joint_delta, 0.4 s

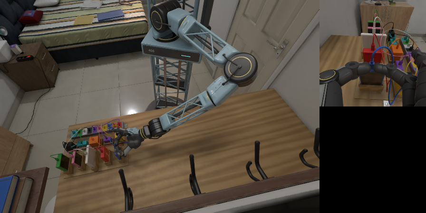R joints -57 91 -49 113 -84 12 -76, 682 -121 184, 45 -79 -42, -87 -49 -2, 4, tips 0 -17 159, 30 94 177, 0 11 161, -30 94 176. Torso joints 728. Camera 904 253 1016, -54 -21 -81, -31 95 -4

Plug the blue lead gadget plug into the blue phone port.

R503504504493505503499496t500521485i500500500m500468476r500500500
